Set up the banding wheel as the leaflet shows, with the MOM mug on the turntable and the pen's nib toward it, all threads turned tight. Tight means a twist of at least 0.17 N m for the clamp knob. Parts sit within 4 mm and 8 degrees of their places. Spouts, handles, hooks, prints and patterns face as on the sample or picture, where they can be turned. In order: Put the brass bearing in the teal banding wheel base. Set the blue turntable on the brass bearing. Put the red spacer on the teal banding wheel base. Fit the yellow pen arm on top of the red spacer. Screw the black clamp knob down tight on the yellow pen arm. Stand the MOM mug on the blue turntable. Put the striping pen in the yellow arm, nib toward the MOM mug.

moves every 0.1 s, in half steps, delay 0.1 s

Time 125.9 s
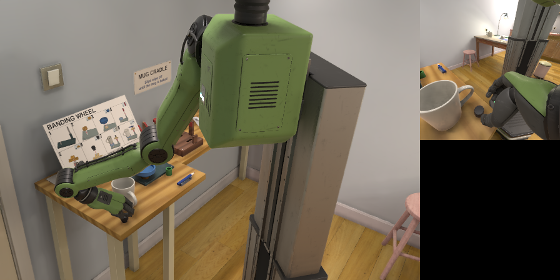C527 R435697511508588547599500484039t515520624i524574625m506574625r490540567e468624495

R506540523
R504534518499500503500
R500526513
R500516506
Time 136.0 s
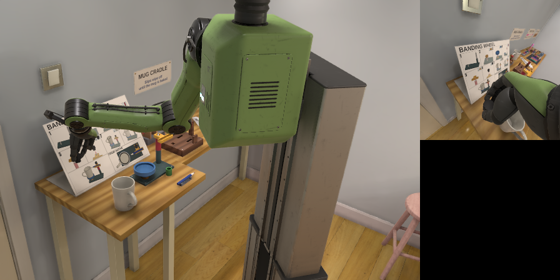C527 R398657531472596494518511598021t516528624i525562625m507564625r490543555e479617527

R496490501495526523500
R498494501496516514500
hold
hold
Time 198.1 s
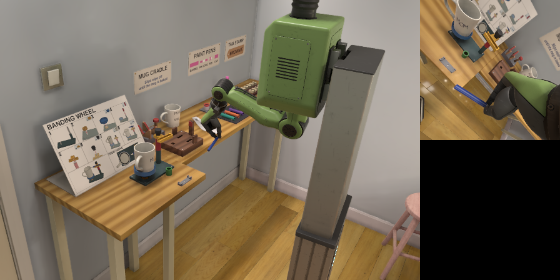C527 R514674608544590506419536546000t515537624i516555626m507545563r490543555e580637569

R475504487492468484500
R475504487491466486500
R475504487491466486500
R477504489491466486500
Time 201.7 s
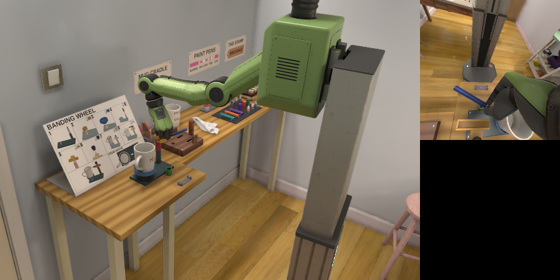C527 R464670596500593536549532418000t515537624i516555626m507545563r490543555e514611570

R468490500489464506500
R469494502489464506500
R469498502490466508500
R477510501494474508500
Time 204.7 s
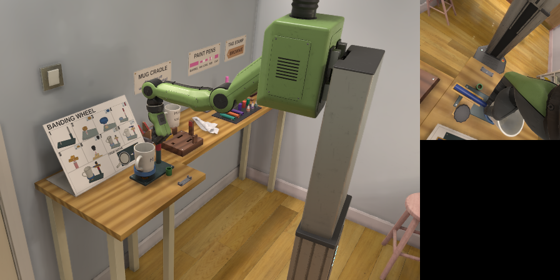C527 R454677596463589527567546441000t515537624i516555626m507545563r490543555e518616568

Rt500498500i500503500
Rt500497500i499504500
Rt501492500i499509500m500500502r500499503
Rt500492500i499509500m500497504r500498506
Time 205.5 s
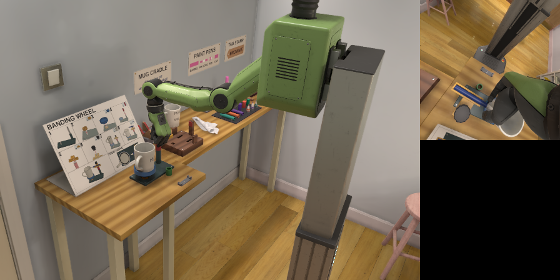C527 R455677596463589527567546441013t515527624i515567626m507543569r490540563e518616568

hold
R504490499501502502500m499500502
R511470494501504504500m499500502
R516454492503506508500m500500502
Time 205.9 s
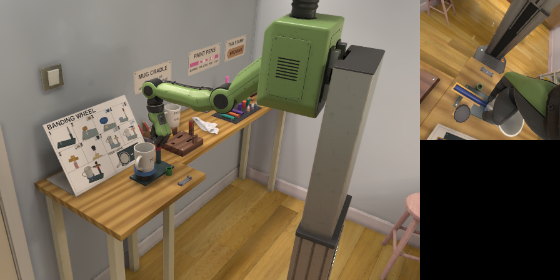C527 R455676596462588528566547441014t515526624i515567626m507543571r490540566e519616567

R517446494505510515500m500500502
R518442496508512523500m500501502
R518440498509514527500
R519440500510514528500
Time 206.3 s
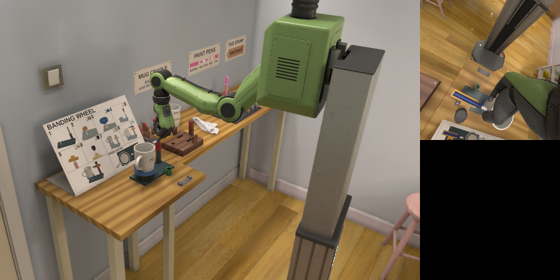C527 R458665595455583533557555439014t515526624i515567626m506543573r490540566e526623563

R519442500510512530500
R515456499508510523500
R506478500504506511500
hold
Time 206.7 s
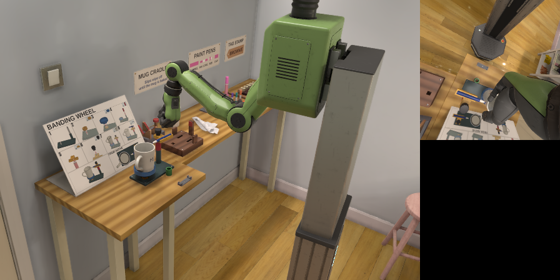C527 R461653595443570543539569439014t515526624i515567626m506543574r490540566e534629558

hold
hold
hold
hold
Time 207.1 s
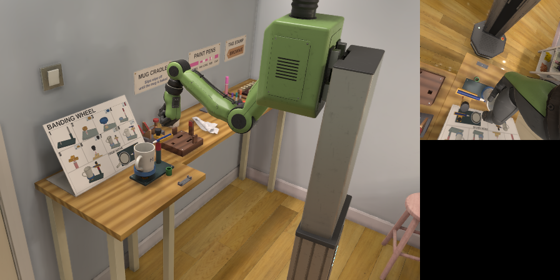C527 R461652595443569544537570439014t515526624i515567626m506543574r490540566e534629558

hold
hold
hold
hold
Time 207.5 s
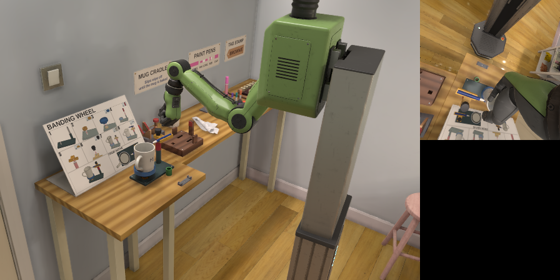C527 R461652595443569544537570439014t515526624i515567626m506543574r490540566e534629558

hold
hold
hold
hold
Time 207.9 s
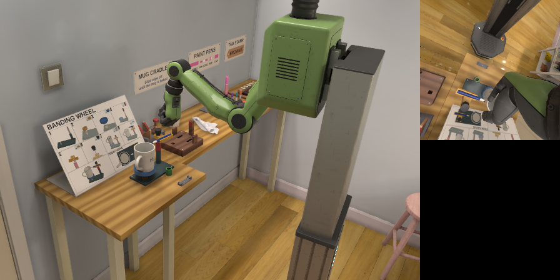C527 R461652595443569544537570439014t515526624i515567626m506543574r490540566e534629558

hold
hold
hold
hold
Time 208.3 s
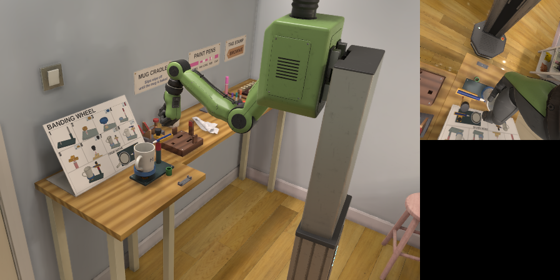C527 R461652595443569544537570439014t515526624i515567626m506543574r490540566e534629558

done
